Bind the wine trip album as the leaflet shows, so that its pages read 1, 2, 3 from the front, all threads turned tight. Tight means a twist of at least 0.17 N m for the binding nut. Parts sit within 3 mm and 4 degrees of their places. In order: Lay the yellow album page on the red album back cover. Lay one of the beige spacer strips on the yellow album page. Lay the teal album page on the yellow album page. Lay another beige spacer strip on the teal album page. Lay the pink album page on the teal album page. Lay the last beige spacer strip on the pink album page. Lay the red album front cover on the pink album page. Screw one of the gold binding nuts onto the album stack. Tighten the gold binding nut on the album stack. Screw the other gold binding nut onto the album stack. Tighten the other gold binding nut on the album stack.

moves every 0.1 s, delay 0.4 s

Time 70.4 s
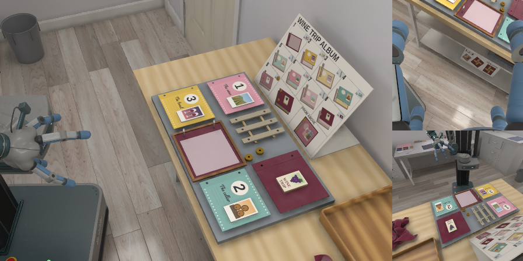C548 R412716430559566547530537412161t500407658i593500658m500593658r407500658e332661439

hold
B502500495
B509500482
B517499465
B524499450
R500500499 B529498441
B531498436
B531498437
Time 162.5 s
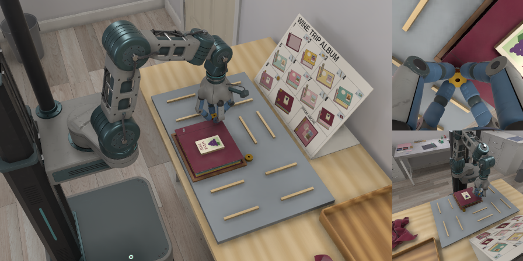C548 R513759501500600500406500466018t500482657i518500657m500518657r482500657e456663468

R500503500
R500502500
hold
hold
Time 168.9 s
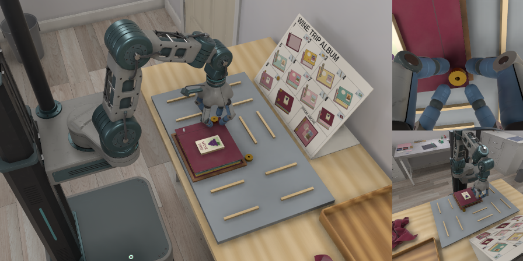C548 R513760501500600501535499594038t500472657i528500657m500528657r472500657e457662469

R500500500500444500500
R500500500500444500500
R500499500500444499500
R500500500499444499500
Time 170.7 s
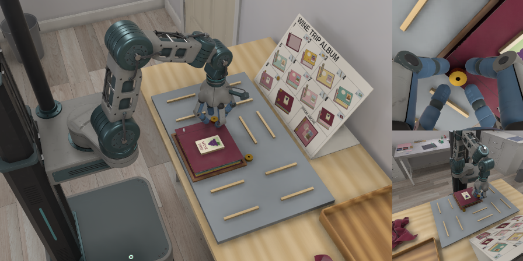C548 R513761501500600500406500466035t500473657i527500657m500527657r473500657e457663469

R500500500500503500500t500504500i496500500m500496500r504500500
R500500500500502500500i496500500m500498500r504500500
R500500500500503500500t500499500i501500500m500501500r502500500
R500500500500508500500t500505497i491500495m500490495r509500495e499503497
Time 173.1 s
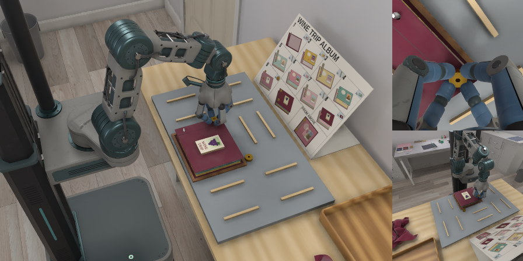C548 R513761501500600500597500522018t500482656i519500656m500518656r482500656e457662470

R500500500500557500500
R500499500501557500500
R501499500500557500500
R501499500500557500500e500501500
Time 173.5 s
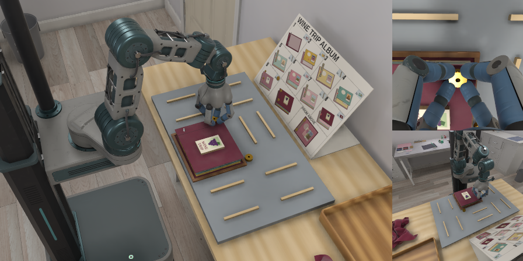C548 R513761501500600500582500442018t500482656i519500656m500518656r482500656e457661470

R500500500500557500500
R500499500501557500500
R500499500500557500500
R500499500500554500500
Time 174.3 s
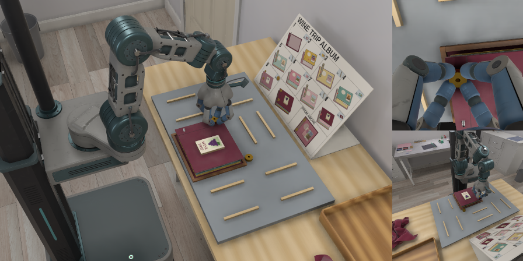C548 R513761501500600500434500425018t500482656i519500656m500518656r482500656e457661472

R500499500500499500500t500511495i482499491m499482490r518499490
R500499500500498500500t500504498i494500497m500494497r506500497
R500499500500498500500t500499500i501500500m500501500r499500500
R500499500500498500500t500497500i503500500m500503500r497500500
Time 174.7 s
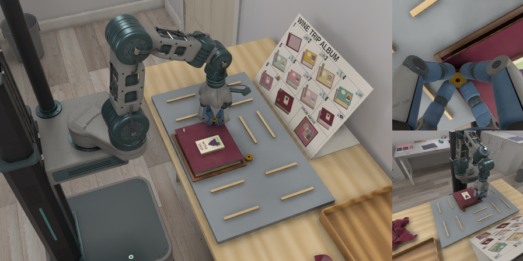C548 R513761501500600500420500441018t500482656i519500656m500518656r482500656e457661472

R500499500500497500500t500495500i505500500m500505500r495500500
R500498500500496500500t500492500i507500500m500508500r491500500
R500498500500493500500t500494501
R500499500500475500500t500496501i504500501r495500501
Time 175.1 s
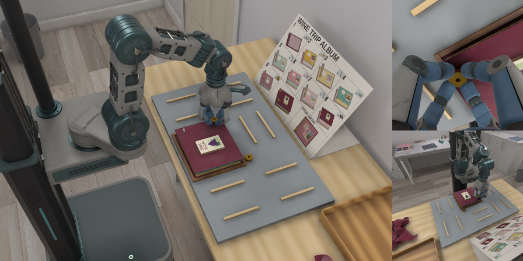C548 R513761501500600500421500439021t500480656i520500657m500520657r481500657e457661472

R500499500500455500500
R500499500500445500500
R500499500500444500500
R500500500500444500500
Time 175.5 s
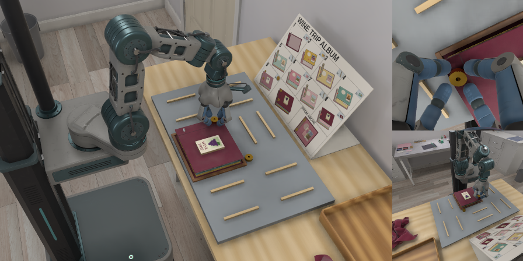C548 R513761501500600500428500430036t500473657i527500657m500527657r473500657e457661472

R500500500500444500500
R500500500500444500500e501502495
R500500500500444500500
R499500499500444500500
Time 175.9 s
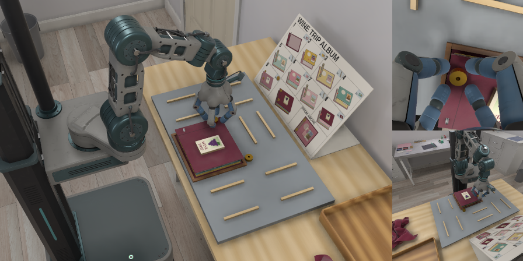C548 R513760501500600500499500400037t500472657i528500658m500528657r472500658e457661471

R500500500500444500500
R500500500500443500500
R500500500500444500500
R500500500500444500500
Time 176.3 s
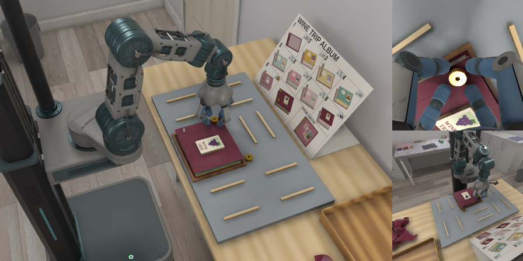C548 R513760501500600500573500431038t500472657i528500658m500528657r472500658e457662470

R500500500500444500500
R500500500500444500500
R500500501500444500500
R500500501500444499500
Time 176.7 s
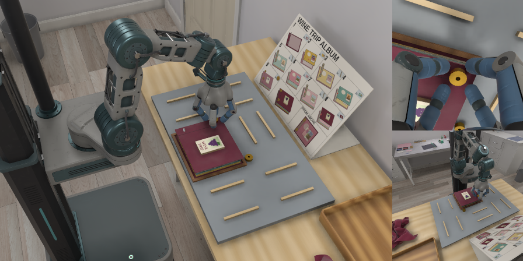C548 R513760501500600500600500508038t500472657i528500658m500528657r472500658e457662469

R500500500500444499500
R500500499499444500500
R500500500499444500500
R500500500500444500500
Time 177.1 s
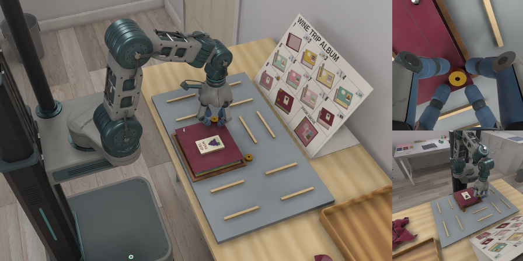C548 R513760501500600501562500579038t500472657i528500658m500528657r472500658e457662469

R500500500500443500500
R500500500500443499500e499503497
R500500501500444499500
R499499499500444500500
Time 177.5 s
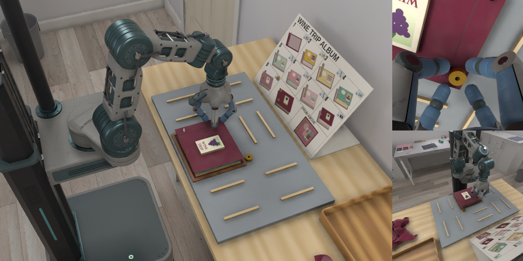C548 R513760501500600500484500599038t500472657i528500658m500528657r472500658e457662469

R500500500499444500500
R500500500500444499500
R500500500500447499500
R500500500500460500500
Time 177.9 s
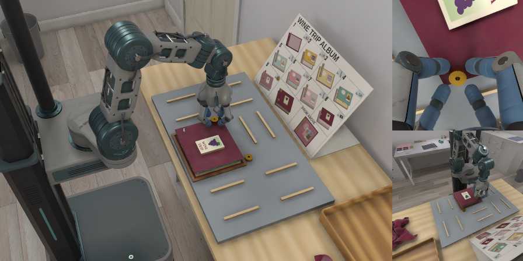C548 R513760501500600501416500554038t500472657i528500658m500528657r472500658e457663468

R500500500500476500500
R500500500500489500500
hold
hold
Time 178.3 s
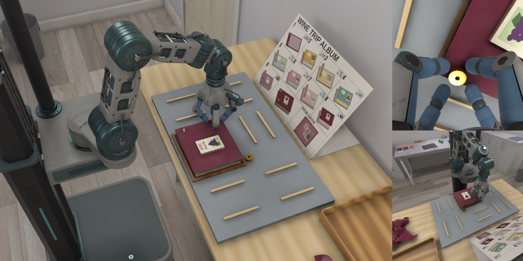C548 R513760501500600500402500479038t500472657i528500658m500528657r472500658e457663468

hold
R500501500500501500500t500504501i495500500m500496501r505500500
R500503500500502500500
R500503500500503500500t500505500i495500500m500496500r506500500
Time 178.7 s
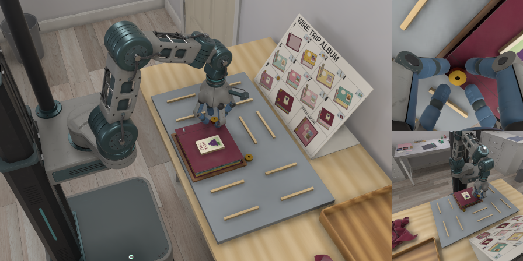C548 R513760501500600500407500464038t500472657i528500658m500528657r472500658e457663468

Rt500506500i495500500m500494500r506500500
R500500500500502500500t500506500i495500500m500494500r506500500
R500499500500503500500t500505500i495500500r506500500
R500499500500503500500t500501500i499500500m500494500r506500500
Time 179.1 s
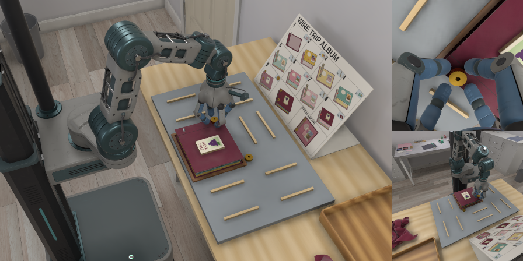C548 R513761501500600500406500466031t500475658i524500658m500525658r475500658e457663469

R500500499500502500500t500505497i494500497m500494497r506500497
R500500499500503500500t500512494i484500491m500484491r516500491
R500500500500508500500t500515492i479500489m500481489r520500488
R500500500500526500500i481500490
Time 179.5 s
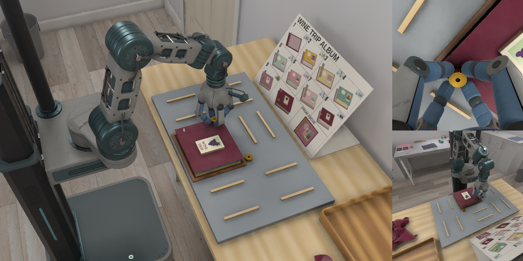C548 R513761501500600500405500469022t500480658i521500658m500521658r480500658e457663469

R500499500500546500500i481500490
R500499500500555500500i480500489m500480489r520500488
R500499500500557500500t500515492i477500487m500478487r523500486e499501499
R500499500500557500500t500517491i475500485m500475485r525500485
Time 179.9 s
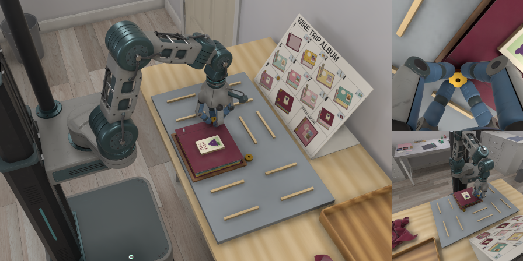C548 R513761501500600500402500480018t500482657i519500657m500519657r482500657e457663469

R500499500500557500500i474500485
R500499500500557500500m500475485r525500484
R500500500500557500500
R500499500501557500500
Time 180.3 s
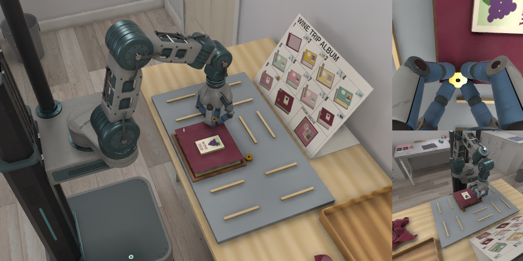C548 R513761501500600500417500556018t500482657i519500657m500519657r482500657e457663469

R500499500501557500500
R500499500500557501500
R500499500500557501500e501502499
R500499500500558500500
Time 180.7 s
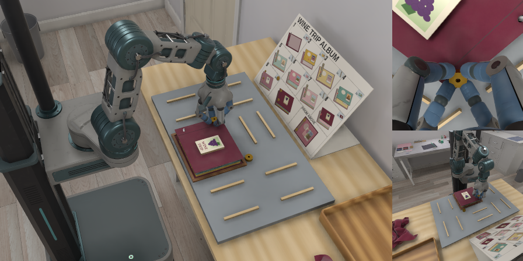C548 R513762501501600500487500599018t500482657i519500657m500518657r482500657e457662469

R500499500500558500500
R500500501501557500500
R500500501501557500500
R500499500500557500500
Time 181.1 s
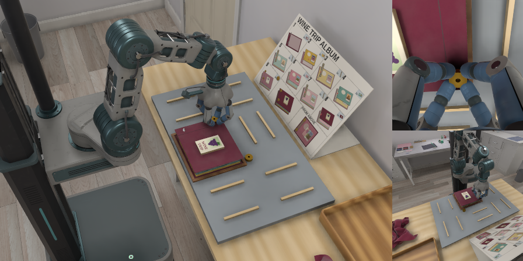C548 R513762501500600500565500576018t500482657i519500657m500518657r483500657e457663469

R500499500500557500500
R500499500500557500500
R501499500500557500500
R501499500500557500500
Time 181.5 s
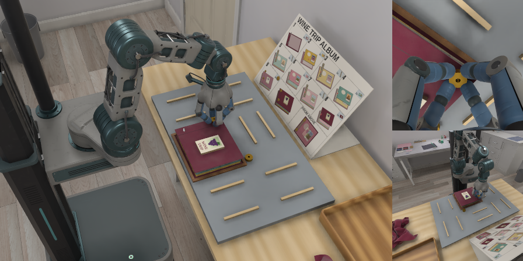C548 R513762501500600500600500502018t500482657i519500657m500518657r482500657e457662470

R501499500500557500500e499500498
R501499500500557500500
R501499500500557499500
R500499500500557499500
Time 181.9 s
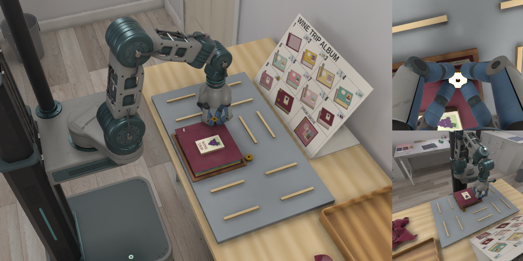C548 R513762501500600500568500427018t500482657i519500657m500518657r482500657e457661471

R500499500500558500500
R500500500501558500500
R500500500500553500500
R500499500500533500500
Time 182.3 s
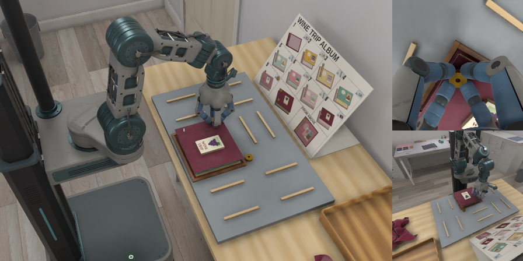C548 R513762501500600500491500400018t500482657i519500657m500518657r482500657e457661471

R500499500500513500500
hold
hold
hold
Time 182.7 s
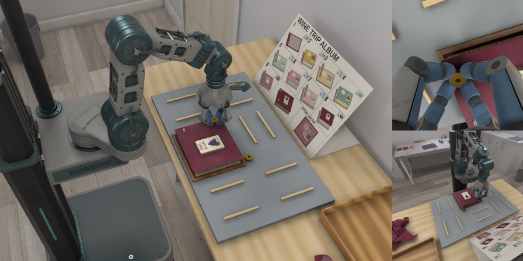C548 R513762501500600500423500436018t500482657i519500657m500518657r482500657e457661472

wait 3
R500498500
hold
R500499500
hold
R500499500500499500500t500509496i487499493m500487493r514499493
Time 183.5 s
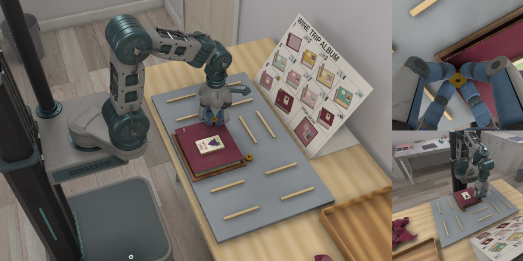C548 R513762501500600500420500440018t500482657i519500657m500518657r482500657e457661472

R500499500500498500500t500501500i501500500m500501500r501500500
R500499500500498500500t500498500i502500500m500502500r498500500
R500498500500498500500t500496500i504500500m500504500r496500500
R500498500500497500500t500491499i508500499m500508499r491500499
R500498500500496500500t500491500i508500500m500508500r491500500
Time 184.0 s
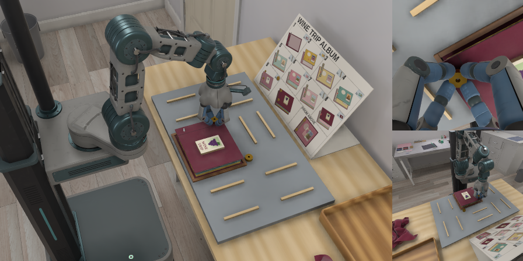C548 R513761501500600500421500439018t500482657i519500657m500519657r482500657e457661472

R500499500500484500500t500494500i505500500m500505500r494500500
R499499500500464500500
R499499500500449500500e501502495
R500499500500445500500
